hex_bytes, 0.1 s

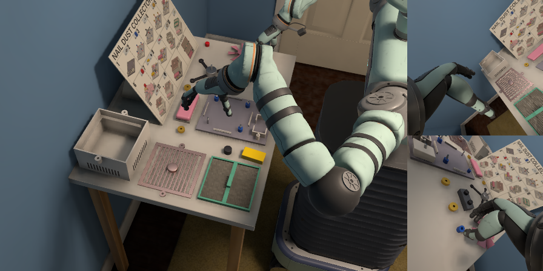R 229 1113 1263, 0 100 0, -94 0 -34, 27, tips 12 19 105, 21 59 106, 5 59 105. L 16 789 707, 0 100 0, 96 0 -28, 81, tips 13 10 103, 18 -89 104, 3 -90 105. Base. Camera 1166, 1 78 62, 100 -1 0

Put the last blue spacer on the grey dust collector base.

8037F684E80B80C800A79800800800800800800800800800800800800800800800000800800800800800800800800800800800800
